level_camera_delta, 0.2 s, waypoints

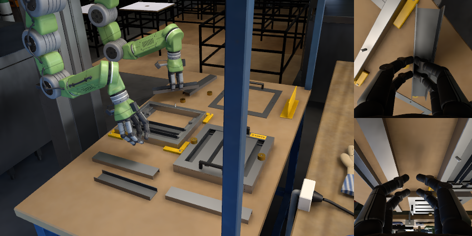R -166 630 972, 33 93 -19, 47 2 88, 14, tips 18 -15 147, 18 15 147, -18 15 146, -18 -14 146. L -38 641 1418, 0 100 2, -21 -1 98, 0, tips 18 7 145, 18 -5 146, -18 -5 145, -18 6 145. Base. Camera 709, -3 49 87, 100 5 0

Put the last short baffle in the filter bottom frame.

R485500447498502508499t500501500i500501499m500499500r500500500 L490495443499525501500t500476485i500536474m500534476r500466476 B500500500
